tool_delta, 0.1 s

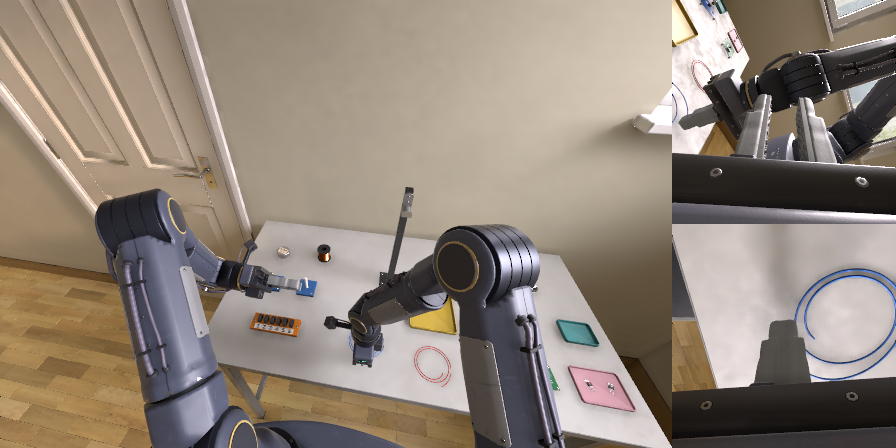R 71 759 304, 0 100 0, 15 0 99, 0. L -100 552 389, 98 0 -18, -8 -90 -43, 20. Base. Camera 1588, 0 67 74, 100 0 0

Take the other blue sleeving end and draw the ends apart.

R497503470500500511501 L500500500
